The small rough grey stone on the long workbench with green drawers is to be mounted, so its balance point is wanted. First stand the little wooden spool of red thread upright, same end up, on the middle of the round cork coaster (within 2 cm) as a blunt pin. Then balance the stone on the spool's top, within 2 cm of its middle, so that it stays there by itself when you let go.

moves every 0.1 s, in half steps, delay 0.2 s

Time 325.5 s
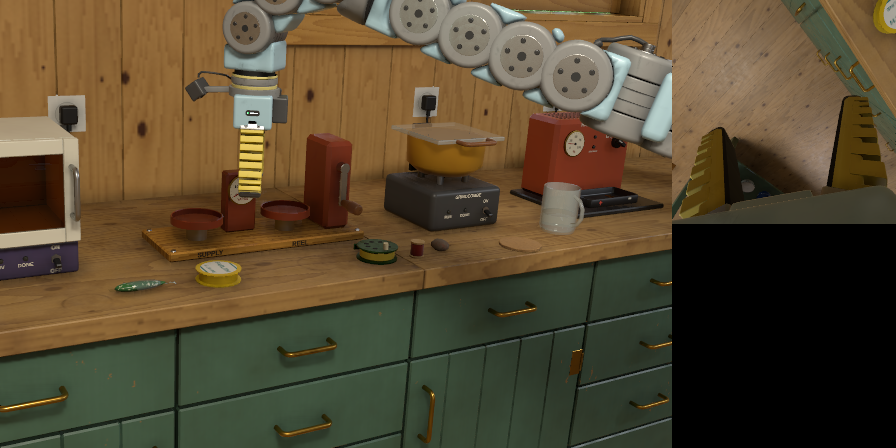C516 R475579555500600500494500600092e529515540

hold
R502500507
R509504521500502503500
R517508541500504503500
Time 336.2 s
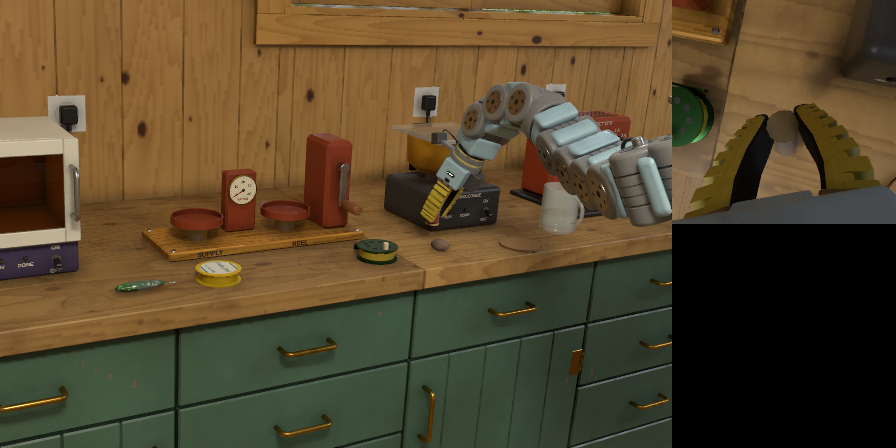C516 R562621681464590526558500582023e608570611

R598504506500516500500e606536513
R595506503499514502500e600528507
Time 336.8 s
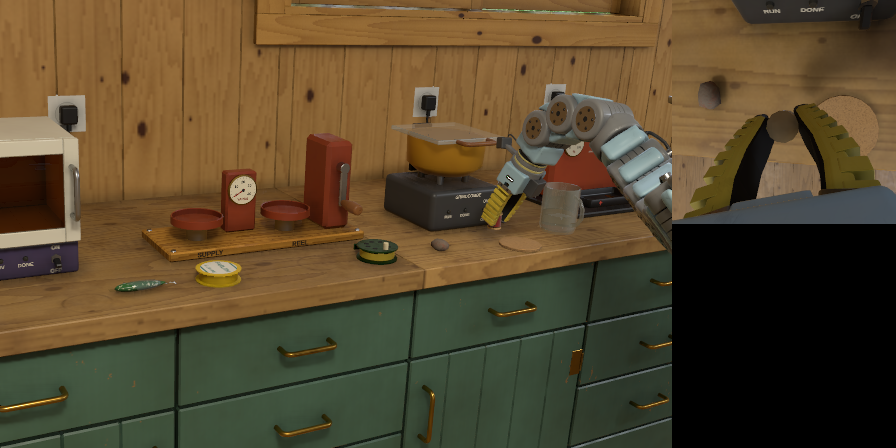C516 R593621683469590532572500570023e639579613

R551510502
R536506502e529510504
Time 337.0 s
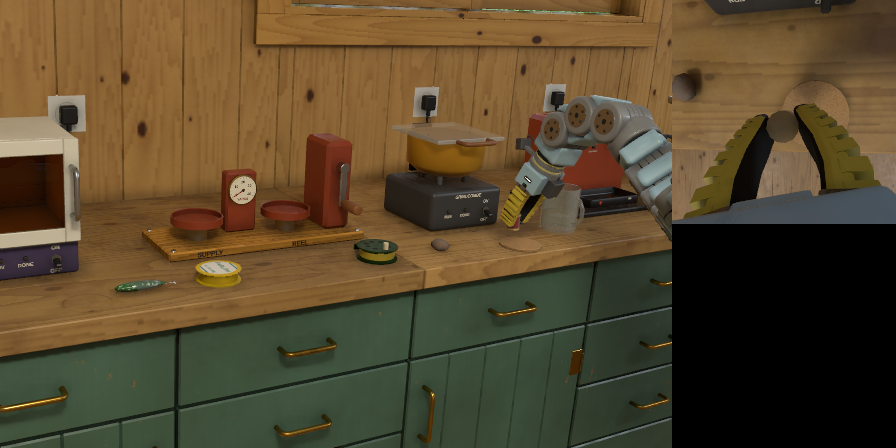C516 R601622683471590533574500567023e645580612

R523502501e520512504
R510500501
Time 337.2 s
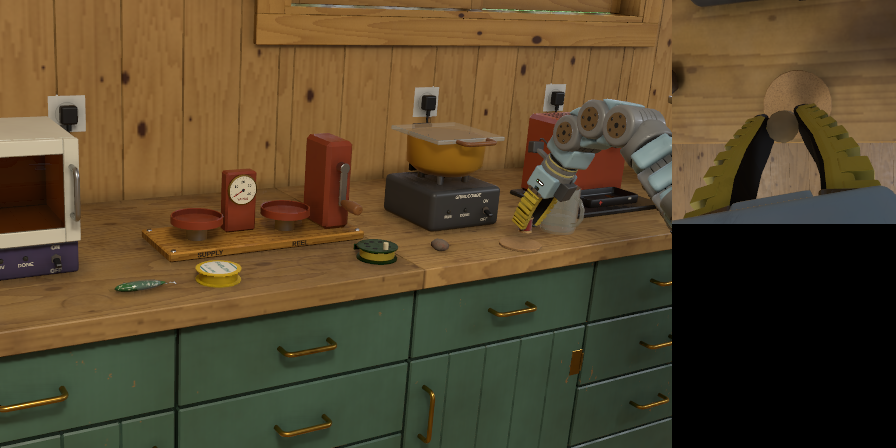C516 R606623683471590533574500567023e649581612

hold
hold
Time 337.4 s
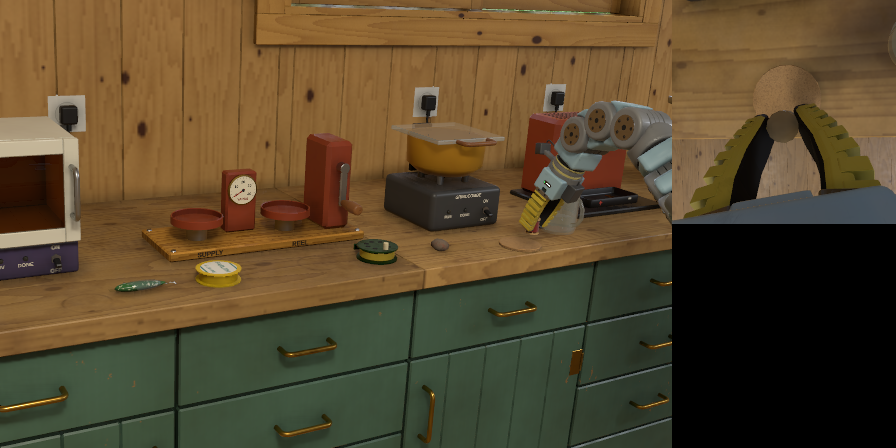C516 R608623683471590533574500567023e650582612

R492506512
R486512519
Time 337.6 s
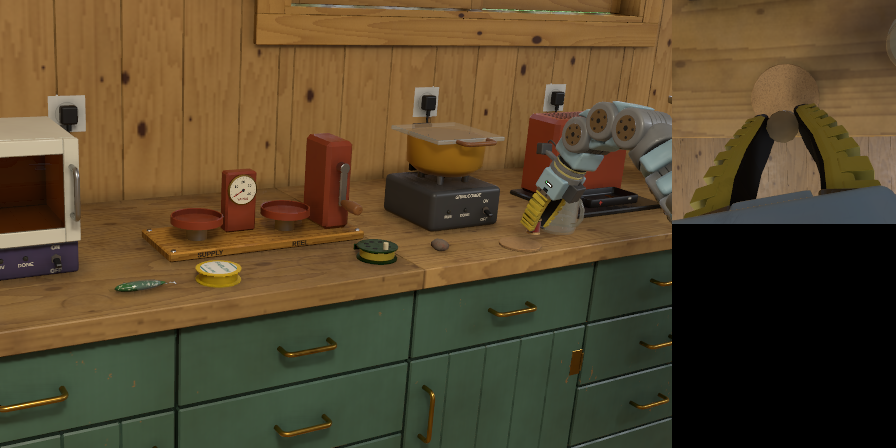C516 R608623683470590533574500567023e650582613

R479516521
R483522520
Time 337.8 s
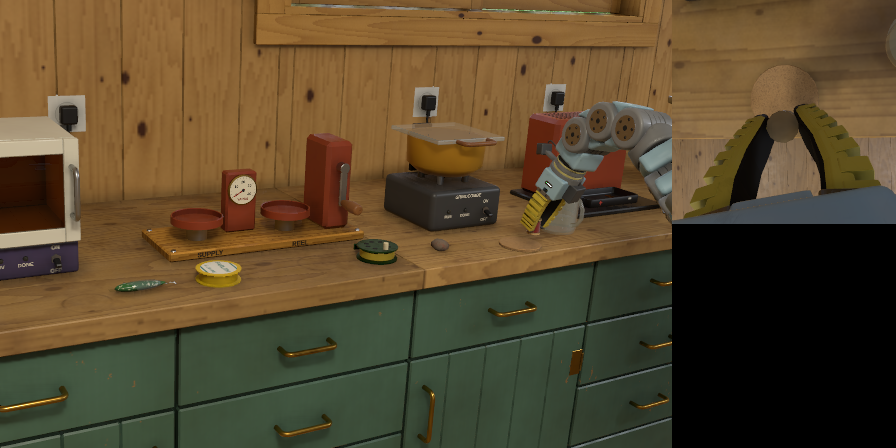C516 R607624685470590532574501567023e647582614

R489524512500502500500
R495520506
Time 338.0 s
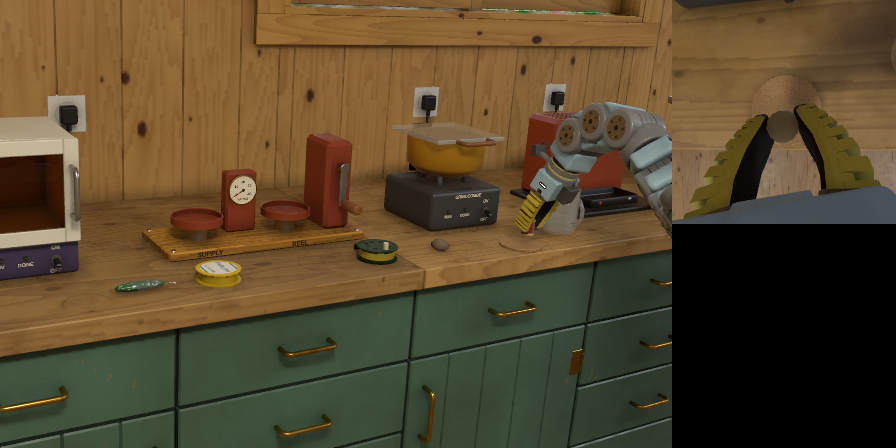C516 R605626687470590532574501567023e643582615

R499518502
R499512502
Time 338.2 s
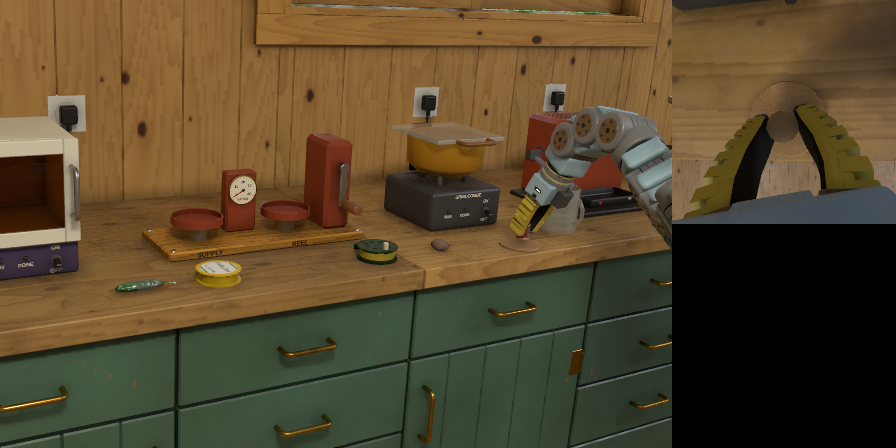C516 R604629689470590532574501567023e642583615

R499506502
hold
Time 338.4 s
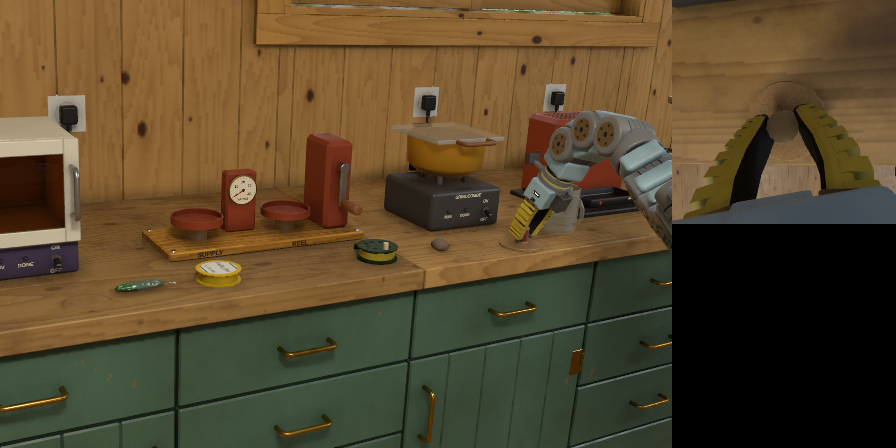C516 R604631689470590532574501567023e642584615

hold
R500502500500500500526
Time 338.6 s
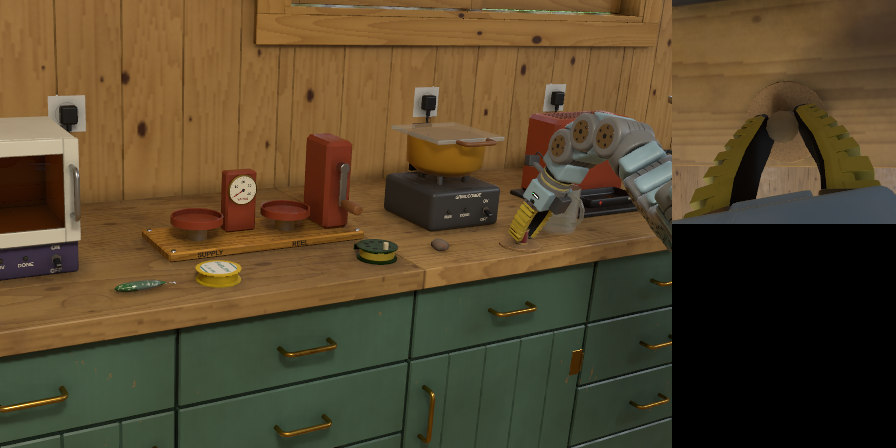C516 R604631689470590533574500567023e642584615

hold
hold
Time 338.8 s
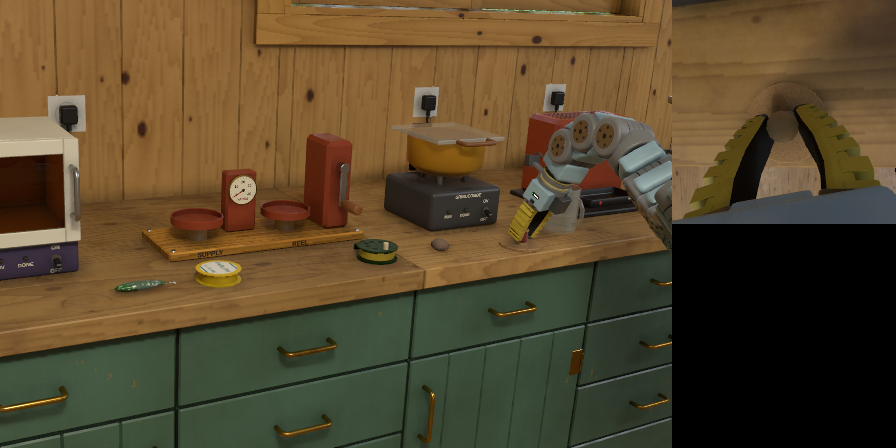C516 R604631689470590532574500567025e642584615

hold
R501498498
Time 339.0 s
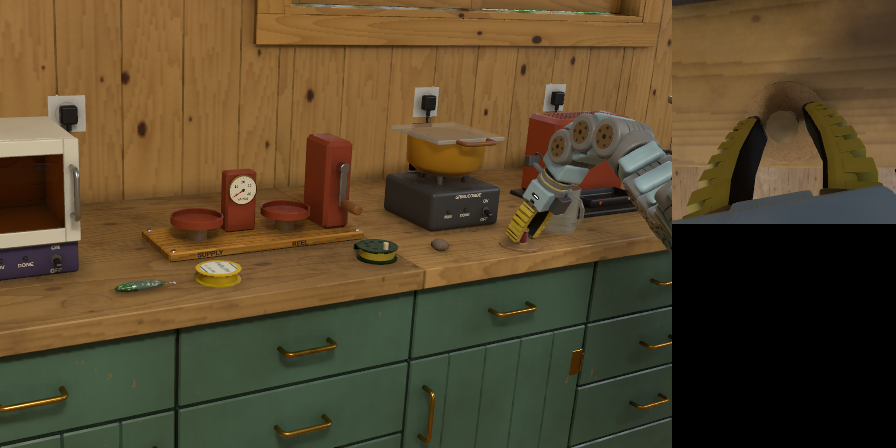C516 R604631689470590532574500567047e642584615

R503486497
R504472495
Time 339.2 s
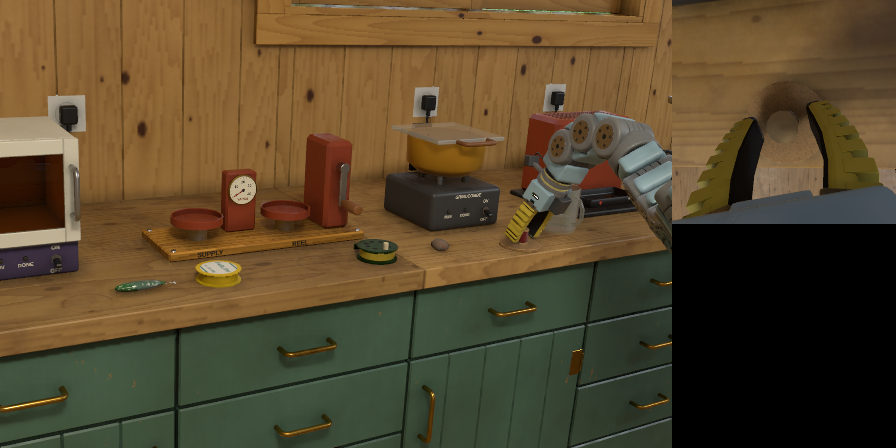C516 R604631689470590533574500567047e642584615

R505448494
R502432489
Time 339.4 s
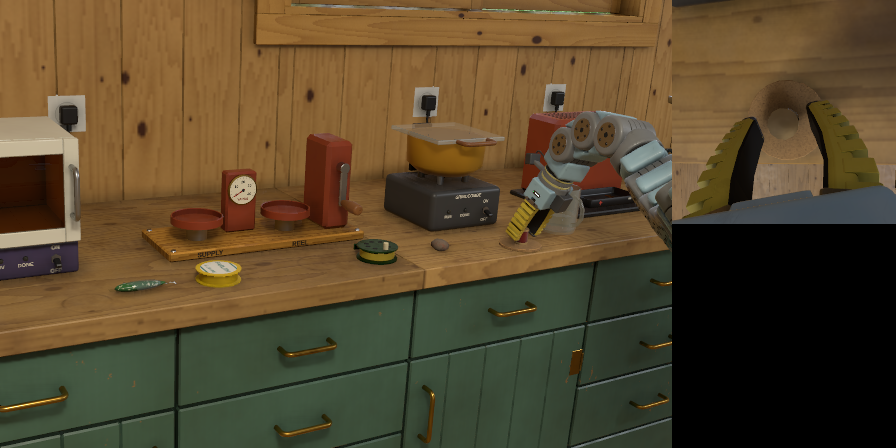C516 R604628688470590533575500567047e643583615

R474436478498496499500
R444452467497494497500
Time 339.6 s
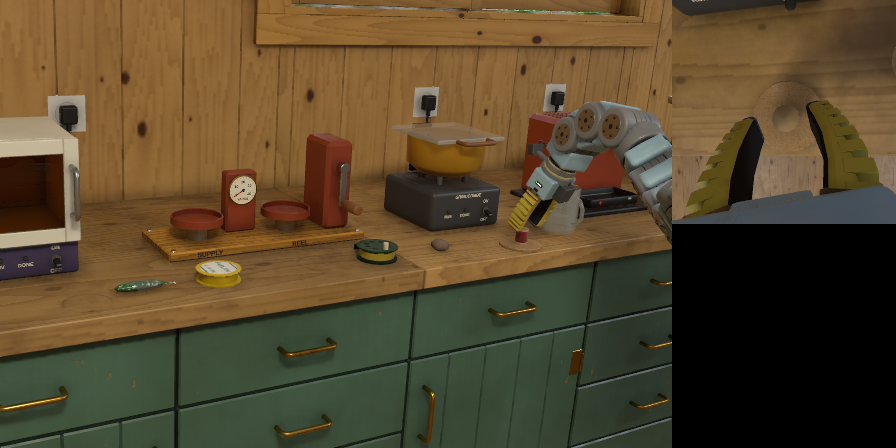C516 R605621687470590533575500567047e645579615

R417474462496492499500
R407494461497492500503
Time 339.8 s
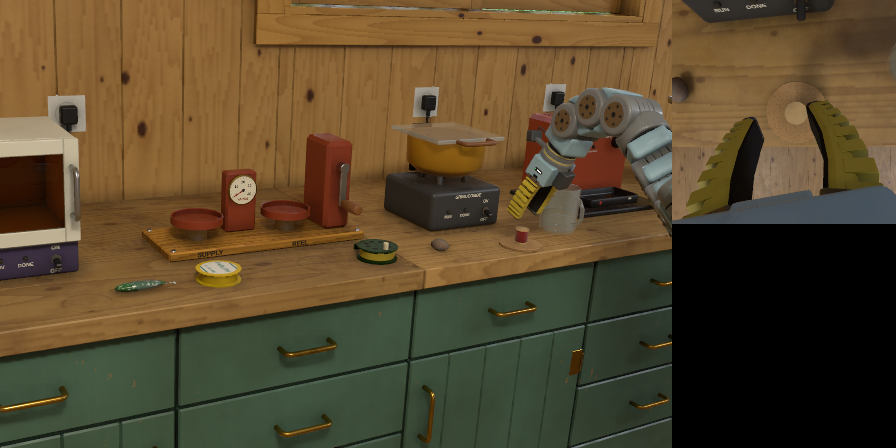C516 R599615683471590532573500568047e642577615

R405504460498492499500e437494485
R408504462497492497500
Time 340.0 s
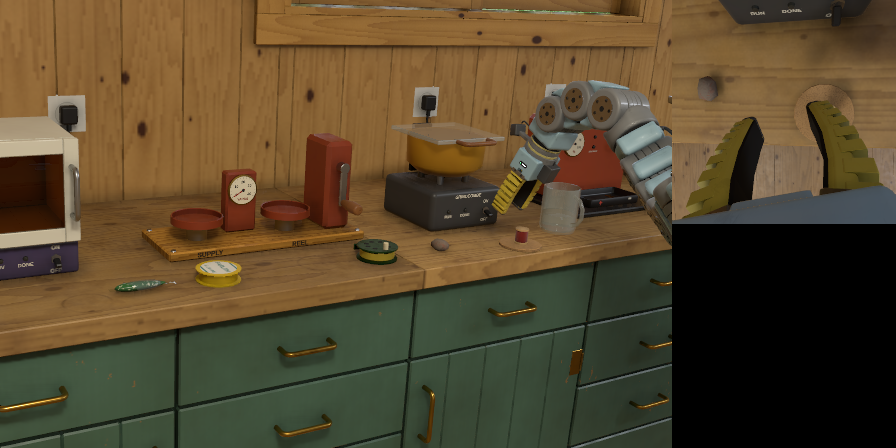C516 R589614679470590530571500570048e636577614

R417502467
R430504474500496500500
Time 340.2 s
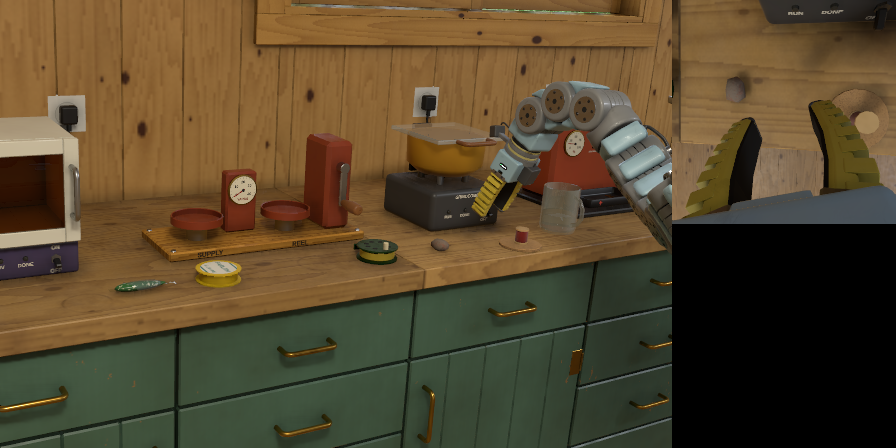C516 R578615675470591528569500572051e628576613

R445516481500496500500
R458522493
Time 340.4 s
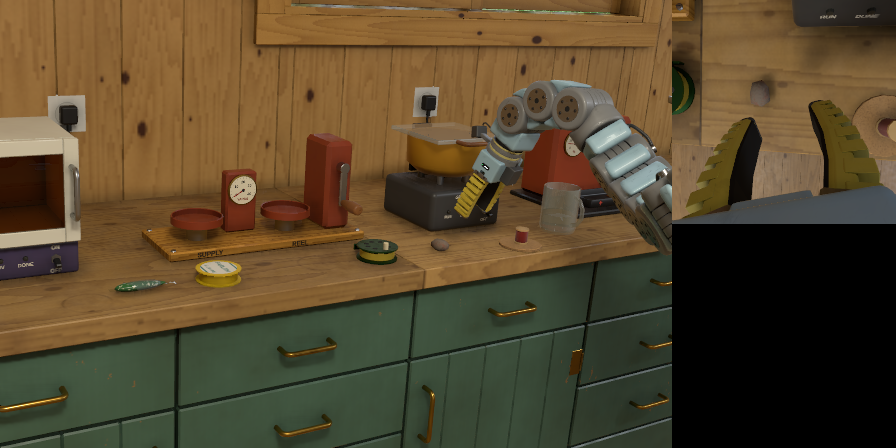C516 R570616672470591528568500573051e623576611

R474520499
R489516501
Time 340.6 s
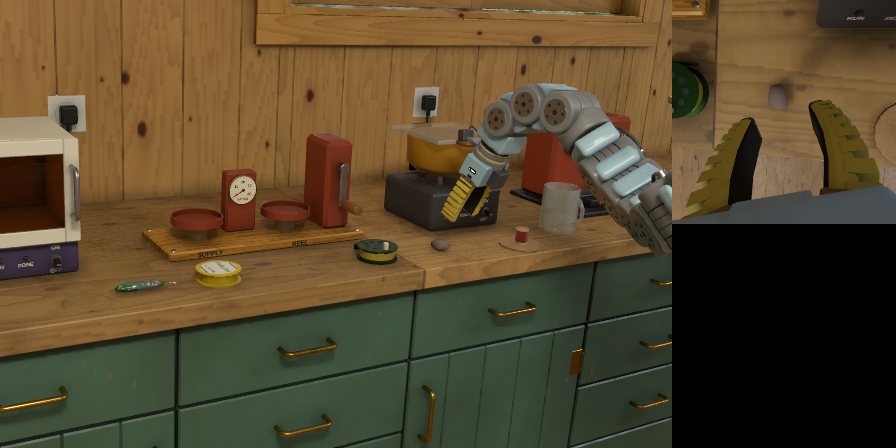C516 R566618671470591527567500574051e618578611

R499510502
R500504500
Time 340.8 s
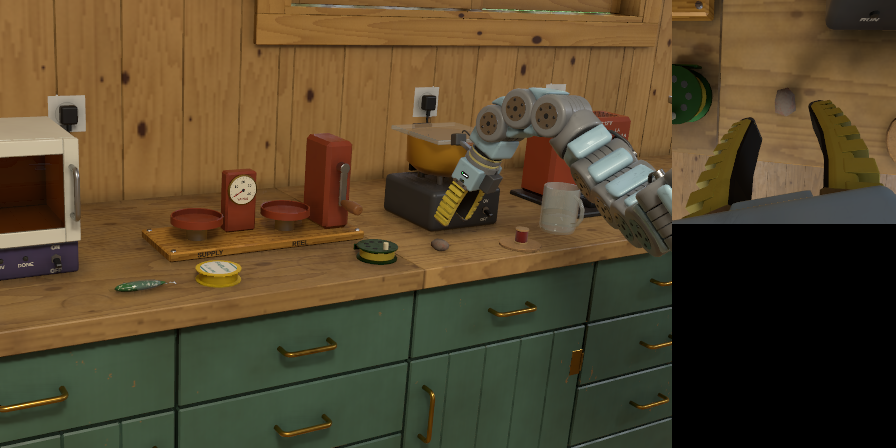C516 R564620671470591527567500574051e617578610

hold
hold
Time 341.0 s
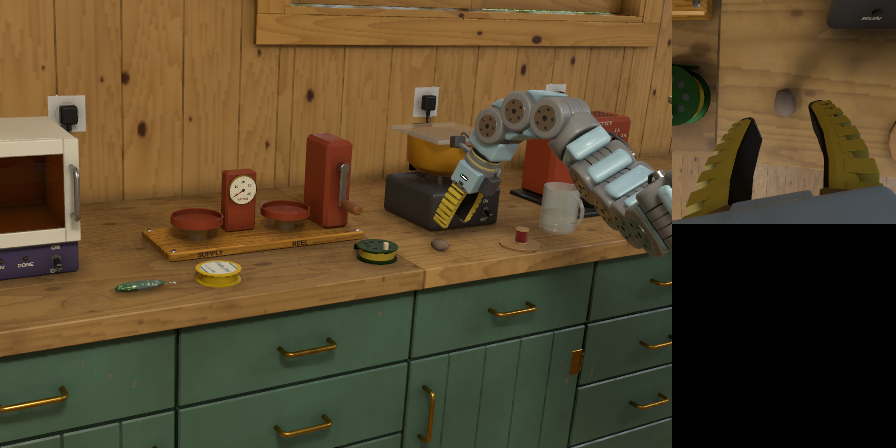C516 R564620671470591527567500574051e617579610

R495512503
R491526508
R487536512
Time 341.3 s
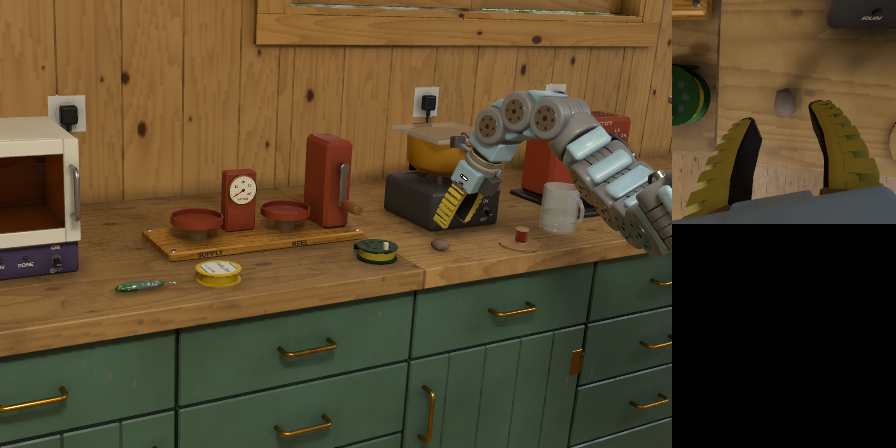C516 R564621671469591528567500574051e616579610

R487542515
R484540512501500498500
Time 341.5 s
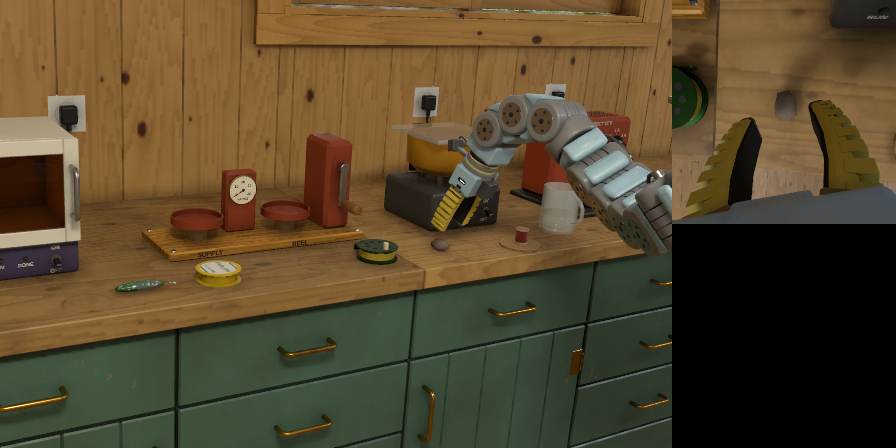C516 R563624672470591527567501574051e614581610

R489536509
R493524508
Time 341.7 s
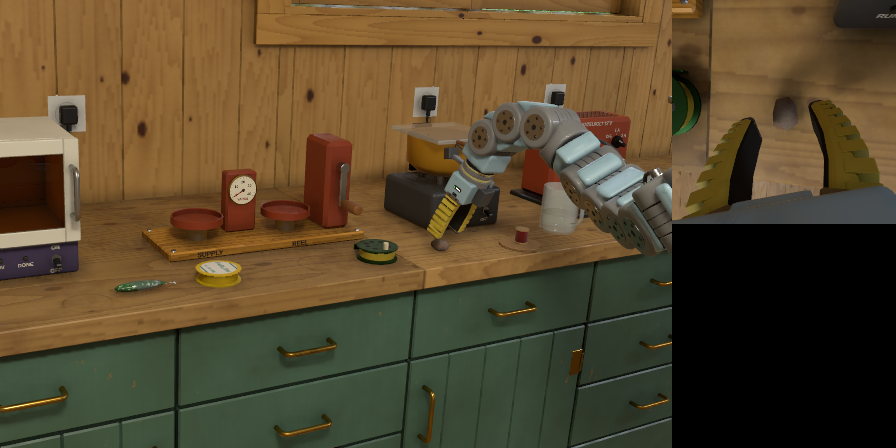C516 R561629674469591527567501574051e610582610

R496514505502500501484
R497508500
